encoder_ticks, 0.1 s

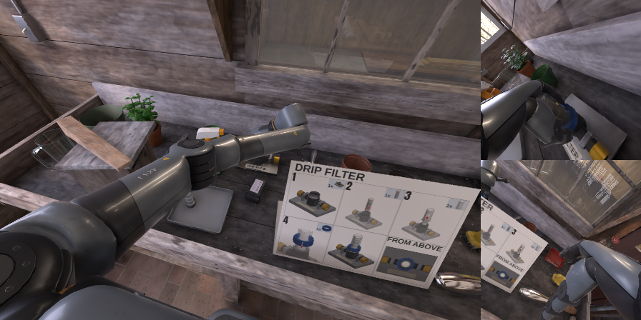R joints -26 63 62 132 85 -95 12, 360 -486 362, 0 0 -100, 100 0 0, 96, tips 17 -13 122, 29 106 123, 6 107 125, -18 107 121. L joints 69 11 -68 45 39 -97 121, 700 101 90, 1 -1 -100, -27 -96 1, 48, tips 16 -15 123, 27 -80 125, 6 -79 124, -15 -74 121. Torso joints 735. Base. Head 16 47. Camera 126 22 630, 66 19 -73, 28 -96 0
1750,2760,2757,3548,3012,967,2189,96,17,-13,122,29,106,123,6,107,125,-18,107,121,2838,2176,1270,2557,2494,941,3427,48,16,-15,123,27,-80,125,6,-79,124,-15,-74,121,735,0,0,2048,2230,2583

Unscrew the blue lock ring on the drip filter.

1751,2761,2755,3547,3011,968,2190,96,17,-13,122,29,106,124,6,107,125,-18,107,121,2840,2171,1269,2546,2499,944,3421,33,18,-21,123,26,-76,124,6,-78,124,-15,-74,120,735,0,0,2048,2230,2583
